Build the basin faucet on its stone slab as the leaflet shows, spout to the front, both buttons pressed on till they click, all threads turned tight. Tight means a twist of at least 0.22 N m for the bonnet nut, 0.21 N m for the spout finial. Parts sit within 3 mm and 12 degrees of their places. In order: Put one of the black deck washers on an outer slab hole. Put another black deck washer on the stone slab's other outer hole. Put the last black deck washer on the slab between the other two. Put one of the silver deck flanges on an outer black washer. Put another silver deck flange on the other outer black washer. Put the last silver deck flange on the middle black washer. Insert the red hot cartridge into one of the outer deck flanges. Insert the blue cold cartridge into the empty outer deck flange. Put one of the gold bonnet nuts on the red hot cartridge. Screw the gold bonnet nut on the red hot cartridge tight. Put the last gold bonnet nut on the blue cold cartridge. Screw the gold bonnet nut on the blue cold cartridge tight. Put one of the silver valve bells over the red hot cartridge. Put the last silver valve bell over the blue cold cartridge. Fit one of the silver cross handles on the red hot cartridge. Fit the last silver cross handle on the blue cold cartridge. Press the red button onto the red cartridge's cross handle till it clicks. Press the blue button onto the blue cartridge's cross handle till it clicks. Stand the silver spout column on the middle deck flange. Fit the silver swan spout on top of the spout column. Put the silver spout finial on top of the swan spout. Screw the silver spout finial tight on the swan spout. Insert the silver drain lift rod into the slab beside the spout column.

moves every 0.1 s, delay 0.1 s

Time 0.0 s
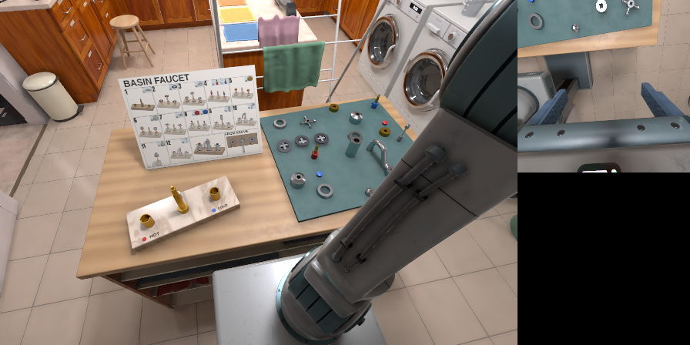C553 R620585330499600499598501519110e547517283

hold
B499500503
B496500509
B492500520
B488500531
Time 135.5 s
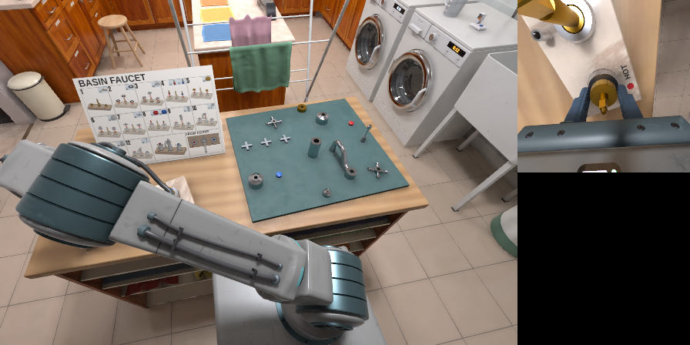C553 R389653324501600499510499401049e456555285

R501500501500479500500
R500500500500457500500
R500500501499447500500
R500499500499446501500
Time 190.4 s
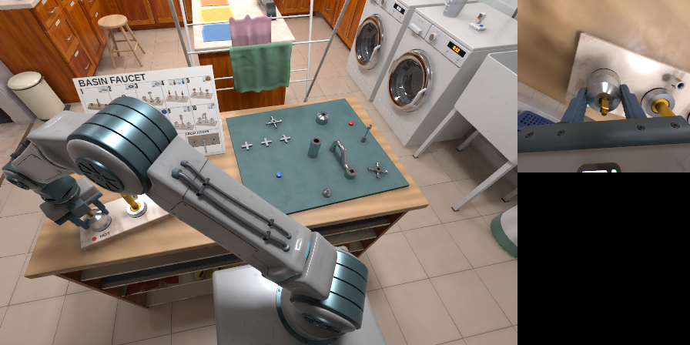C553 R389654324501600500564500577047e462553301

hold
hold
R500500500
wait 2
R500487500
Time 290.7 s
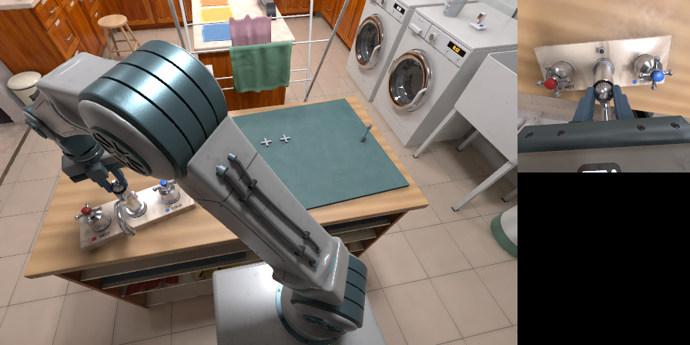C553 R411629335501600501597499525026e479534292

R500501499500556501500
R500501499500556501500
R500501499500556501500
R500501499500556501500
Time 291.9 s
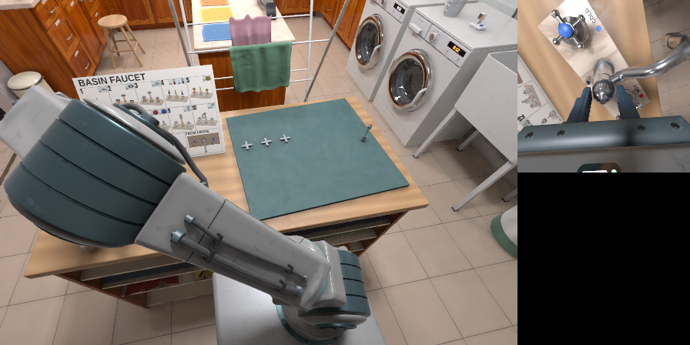C553 R411630335501600501492501400036e471538280

R501499501500457500500
R501499501500447500500
R500500500500445499500
R500500500500445499500
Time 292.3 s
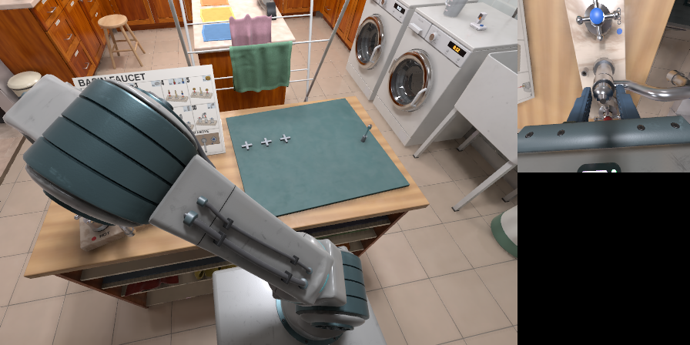C553 R412629335500600501551500414036e474536283

R500500500500445500500
R501499500500444500500
R501499500500444499500
R500500500500445499500e504499509
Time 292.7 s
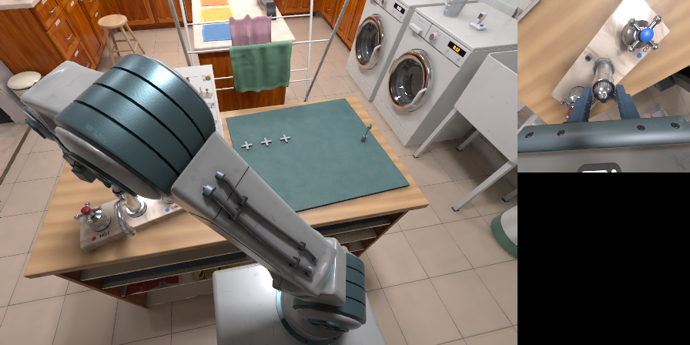C553 R412629335501600501598500479036e477534289

R500500500500445500500
R500500500500445500500
R501500501500445499500
R500500501500445499500
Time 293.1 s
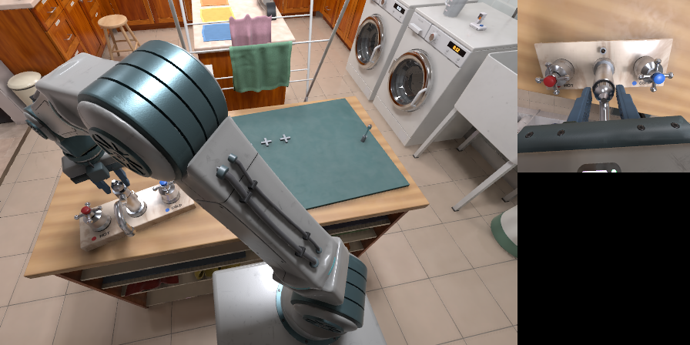C553 R411630335500600501582499557036e480534293

R500500500500445499500
R501499500500445500500
R501500500500444500500
R500500500500444499500
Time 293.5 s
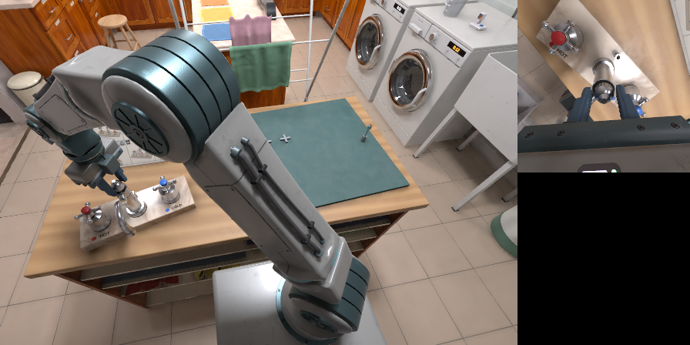C553 R412629335500600501515499599036e483534298

R500500500500445499500
R500500500500445500500
R501500500500445500500e504500509
R500500500500445499500
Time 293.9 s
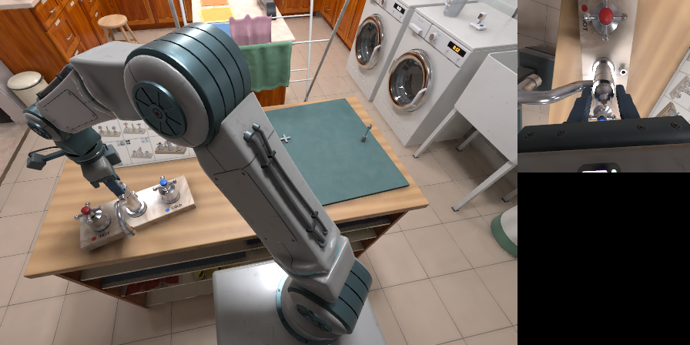C553 R412630335500600501438500578036e485534304

R500500499500445499500
R500500500500445500500
R501500501500445500500
R500500500500444500500
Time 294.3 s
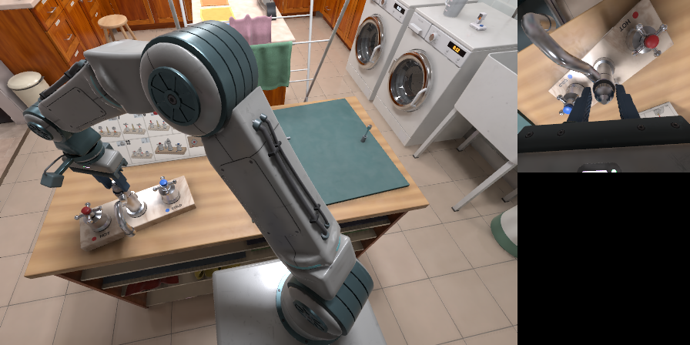C553 R411630335501600501400501508036e487535308

R500500500500447500500
R500500500500458500500
R501500500500471500464
R500500500500484500500
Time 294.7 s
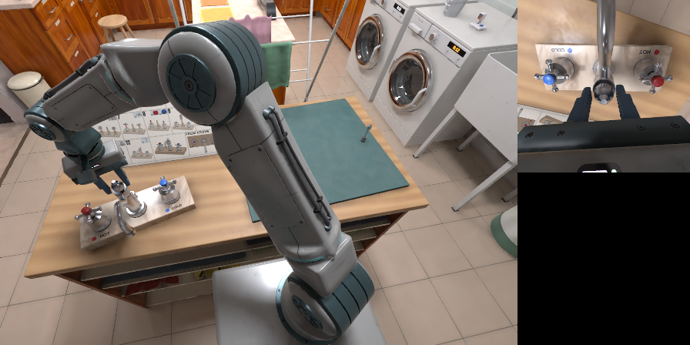C553 R411630335500600501418501443035e489536314

R501500500500493499500
hold
R501500500500500500500
hold
hold
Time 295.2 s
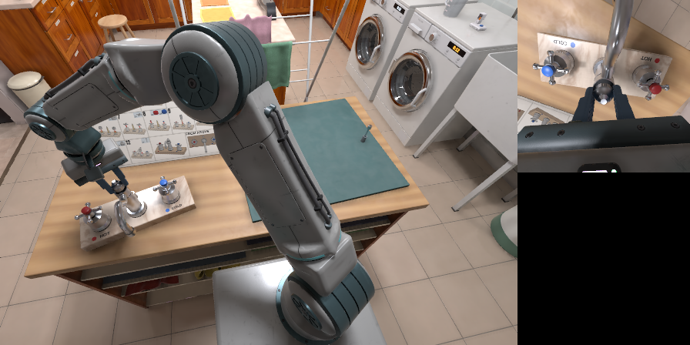C553 R412630335501600501425501434027e490536315

R500500500500523500500
R500500500500546500500
R500500500500555500500
R500500500500555501500e494496484
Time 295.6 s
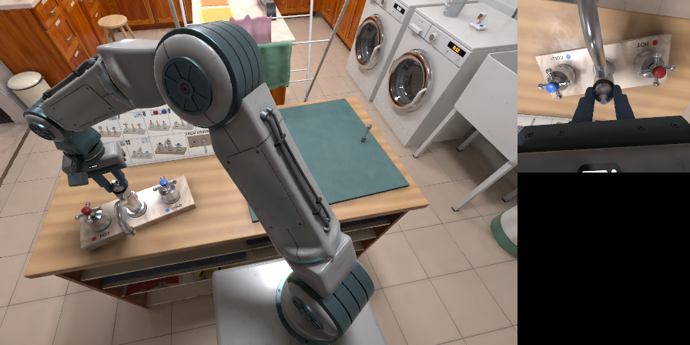C553 R411630335501600501404501472027e489536313

R500500500500555501500
R500500500500555501500
R500500500500556501500
R500500500500556501500
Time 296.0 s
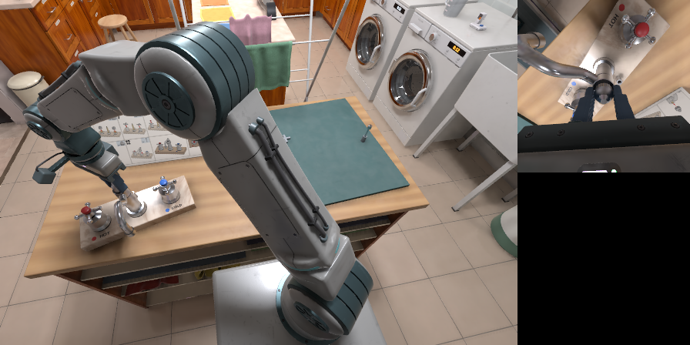C553 R412630335501600500414501550027e486535307

R501500500501555501500
R501500500501555501500
R501500500501555501500
R501500500501555501500
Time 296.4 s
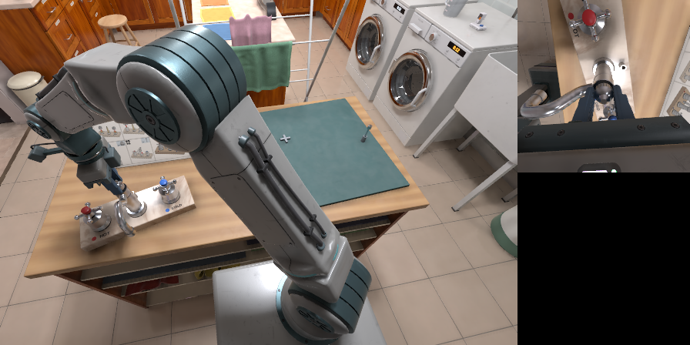C553 R412630335501600500478500598027e484534302

R501500500500556500500e493499485
R501500499500556500500
R501500499500555500500
R501500499500555500500
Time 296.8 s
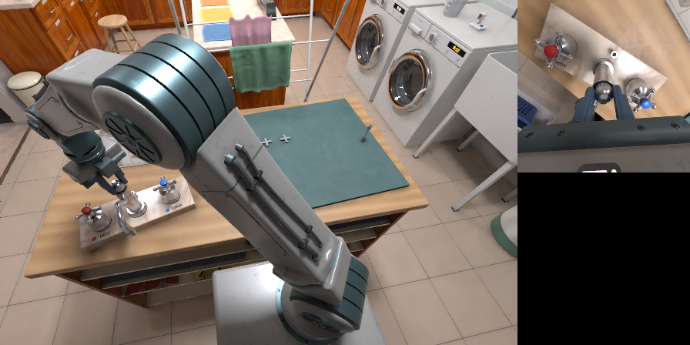C553 R412630335501600500556499583027e481534296

R501500499500555500500
R500500499500555501500
R500500499500555501500
R500500499500556501500
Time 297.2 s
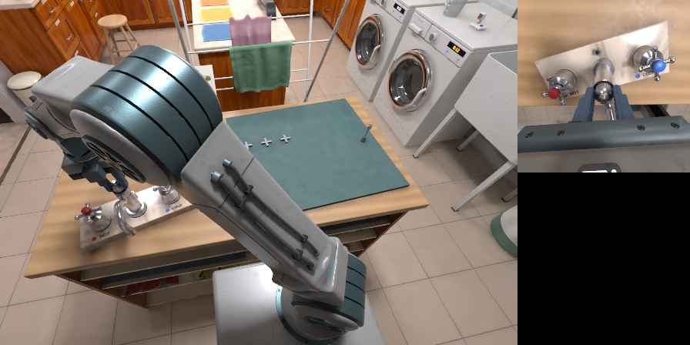C553 R412630335501600501599499516027e479534292

R500500499500556501500
R500500499500555501500
R500500499500555501500e492504485
R500500499501555501500
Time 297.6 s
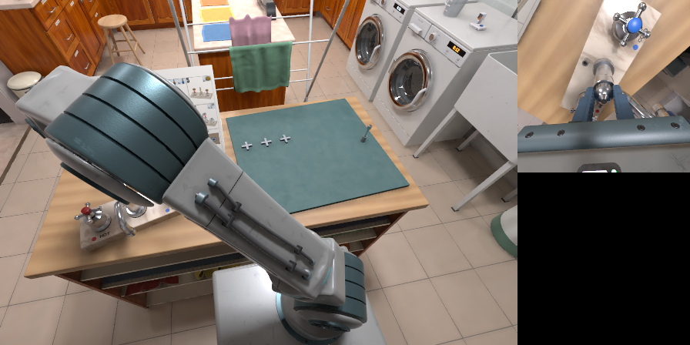C553 R412630335501600500579499438027e476535287

R500500499501555501500
R500500499501553501500
R500500499501543501500
R500500499501529501510
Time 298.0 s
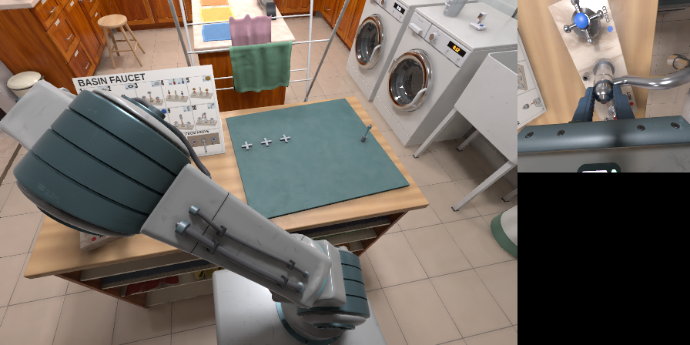C553 R412630335501600500512500401027e472537281

R500500499501516500500
R500500499501503500500
R500500501500479500500
R501500501500457500500
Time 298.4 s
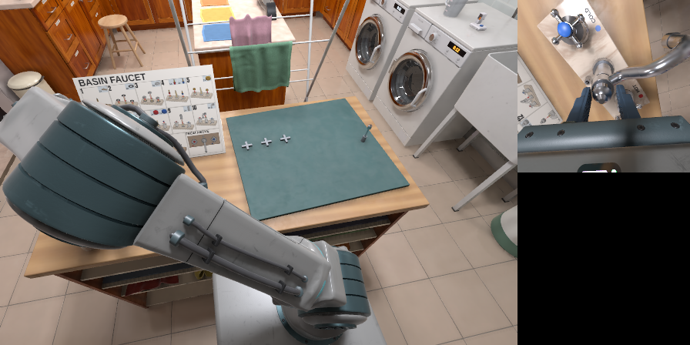C553 R412630334501600501497501400037e471538279

R501500501500446500500
R500500500500444500500
R500499500500445499500
R500499501500445499500
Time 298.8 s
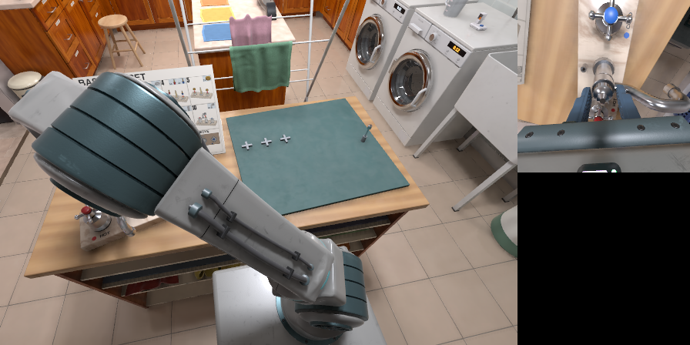C553 R412630335501600500568500427037e475536285

R500500500500445500500e506497509
R501500500500445500500
R501500500500445500500
R500500501500444499500
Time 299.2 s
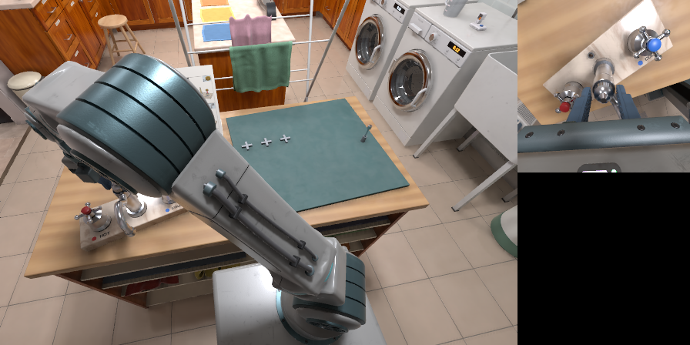C553 R412630335501600501600499499037e477535289

R500500500500444499500
R500499499500445499500
R501499500500445500500
R501500501500445500500
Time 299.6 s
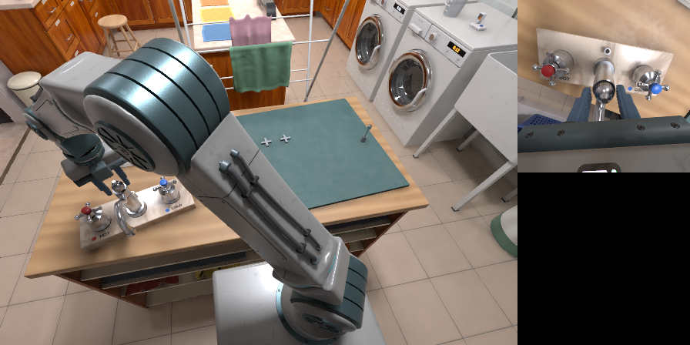C553 R411630335501600501569499573037e480534295

R501500501500445499500
R500500500500445499500
R500500500500445500500
R500500500500444500500e505500509
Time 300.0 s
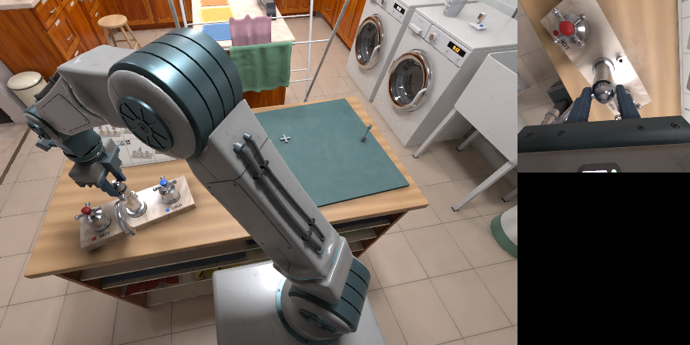C553 R412630335501600501494500600037e483534300

R500500500500444500500
R500500499500445499500
R501500500500445499500
R500500500500445500500
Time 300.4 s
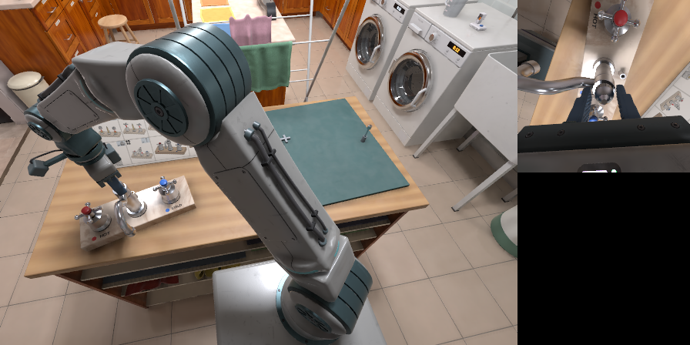C553 R412630335501600500423500564037e485534304

R500500500500445500500
R500500500500445500500
R500500500500445500500
R501500500500447500500
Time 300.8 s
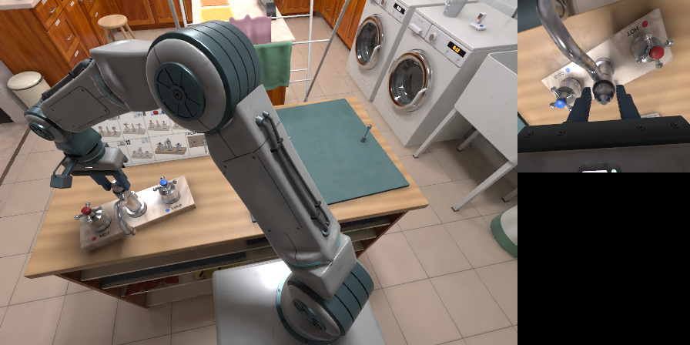C553 R411630335501600500401501487037e488535310

R501500500500457499500
R500500500500471500463
R500500500500484500500e500500500
hold
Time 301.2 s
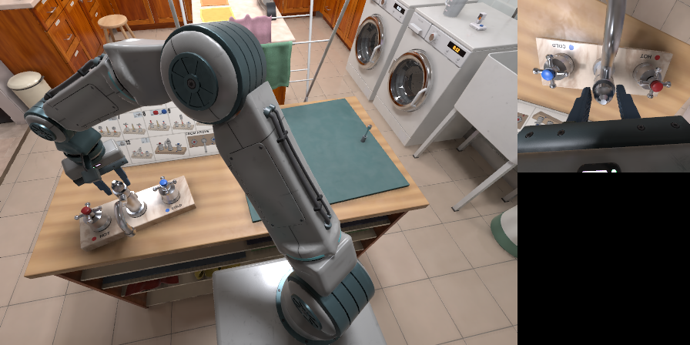C553 R412630335501600500422501437027e490537315

R500499500500499500500
hold
hold
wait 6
R500498500500522500500
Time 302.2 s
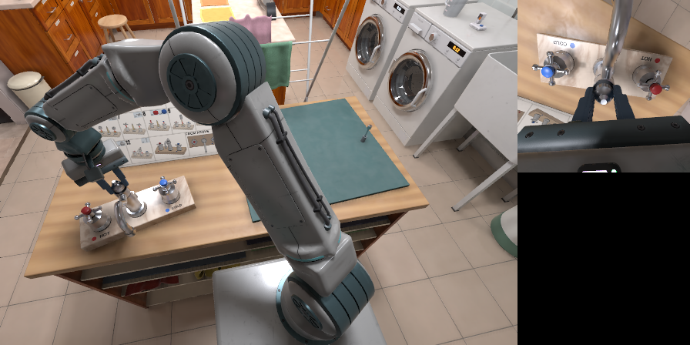C553 R412630335501600500424501435027e490536314

R500499500500545500500
R500499500500555500500
R500499500500555501500
R500499500500555501500
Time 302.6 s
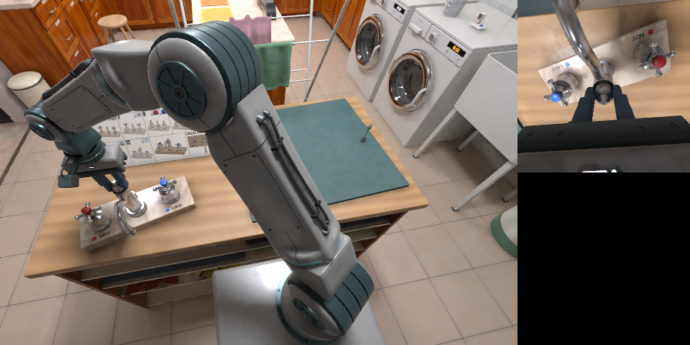C553 R412630335501600500400501492027e488535311

R500498500500555501500
R501498500500556501500
R501498500500556501500
R501499500501555501500
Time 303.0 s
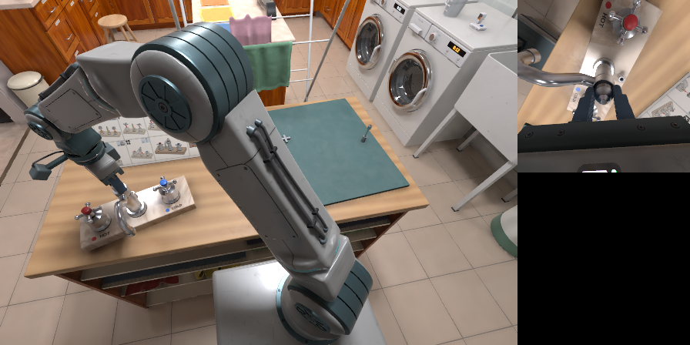C553 R412630335501600500426501567027e486534306

R501499500501555500500
R501499500500555500500
R501499500500556501500
R501499499501556500500e493499484
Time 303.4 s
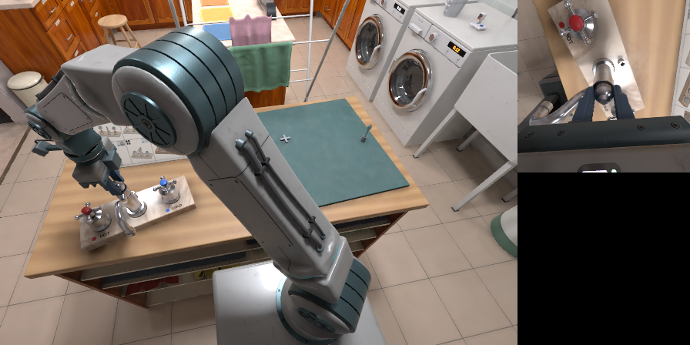C553 R412630335501600500498500600027e484534301

R501499499500555500500
R501499499500555500500
R501499499500555500500
R501499499500555501500
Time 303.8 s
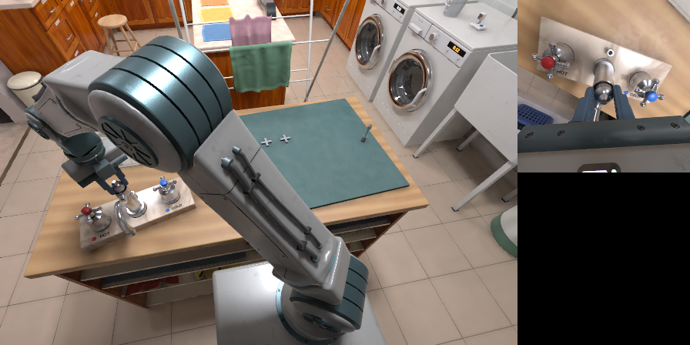C553 R412630335501600500572499570027e481534296

R501499499500556501500
R501499499500556501500
R500499499500555501500
R500499499500555501500e492503485
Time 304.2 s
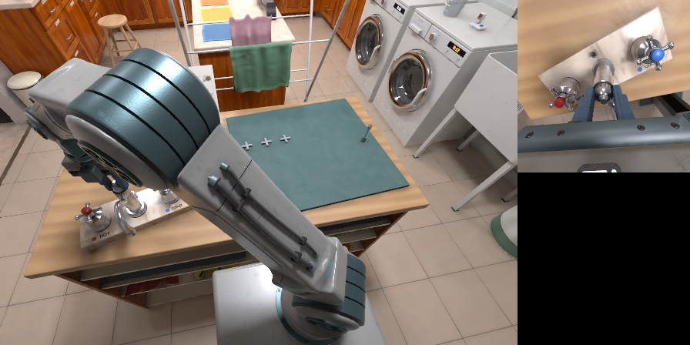C553 R412630335501600501600499495027e478534291

R500499499500555501500
R500499499500555501500
R500499499500556501500
R500499499501556501500
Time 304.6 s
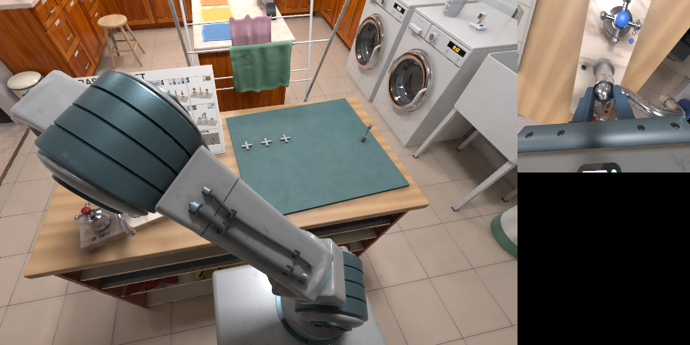C553 R412630335501600500565499424027e475536285

R500499499501553501500
R500499499501542501500
R500499499501529501510
R500499499501516500509
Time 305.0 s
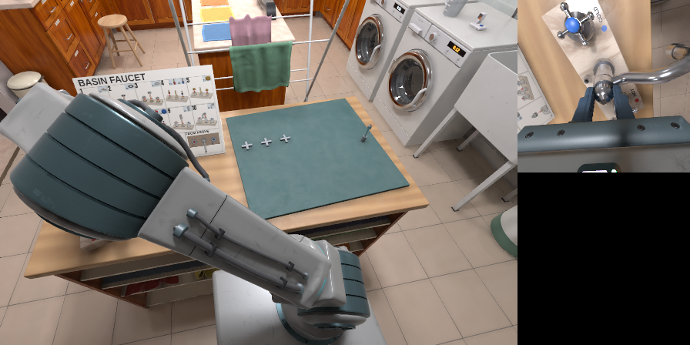C553 R412630335501600500501500400028e472537281

R500499499501503500500
R500500501500479500500
R501500501500457500500
R501500501500446500500
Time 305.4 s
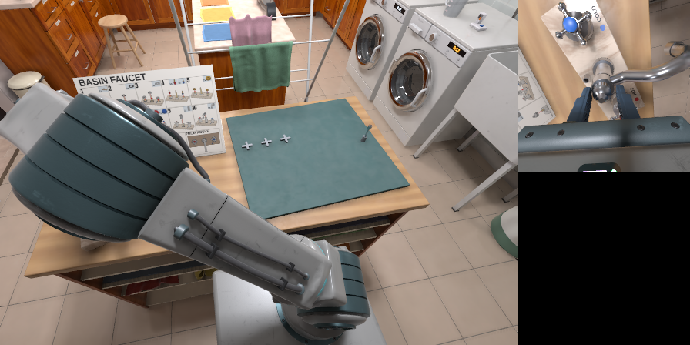C553 R412630335501600500513500401036e472537281

R500500500500444499500e506497510
R500500500500445499500
R500500500500445499500
R501500501500445500500
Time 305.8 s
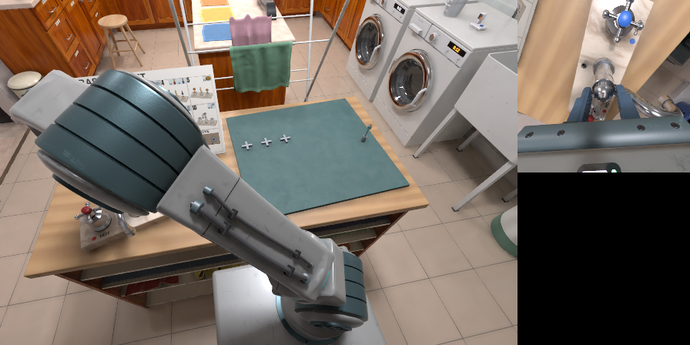C553 R412630335501600501587499450036e476535287

R501499500500445500500
R500499500500445500500
R500500500500445499500
R500500500500445499500
